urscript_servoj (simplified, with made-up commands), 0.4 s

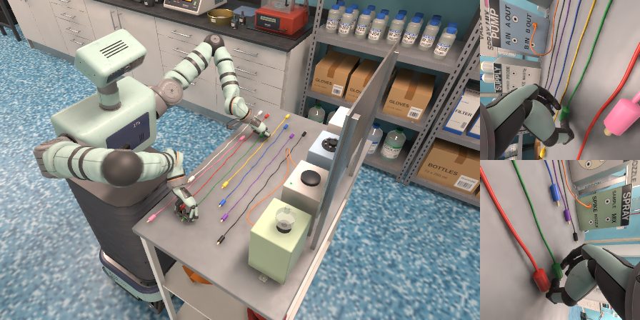R joints 122 27 -109 124 107 -113 150, 405 -76 2, 0 -51 -86, 100 0 0, 11, tips 15 23 90, 15 57 91, 5 36 62. L joints 55 114 -69 137 51 -70 82, 401 465 8, -1 51 -86, -100 -2 0, 11, tips 14 -22 90, 15 -56 92, 5 -37 62. Torso joints 189. Base. Camera 892 -504 864, -39 62 -68, 84 54 1
right: servoj([2.1304, 0.4772, -1.9106, 2.1645, 1.8741, -1.9707, 2.6152])
right: rq_move(220)
right: set_thumb([0.015, 0.023, 0.090])
right: set_index([0.015, 0.057, 0.091])
right: set_middle([0.005, 0.036, 0.062])
left: servoj([0.9523, 1.9886, -1.2112, 2.3967, 0.8971, -1.2137, 1.4321])
left: rq_move(219)
left: set_thumb([0.014, -0.022, 0.090])
left: set_index([0.015, -0.056, 0.092])
left: set_middle([0.005, -0.037, 0.062])
set_torso([0.189])
set_base([0.000, 0.000, 0.0000])

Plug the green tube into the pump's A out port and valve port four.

right: servoj([2.1243, 0.4427, -1.9076, 2.1304, 1.8773, -1.9670, 2.6139])
left: servoj([0.9345, 1.9583, -1.2215, 2.3812, 0.8622, -1.2191, 1.4537])
left: rq_move(220)
left: set_thumb([0.014, -0.023, 0.090])
left: set_middle([0.005, -0.036, 0.061])
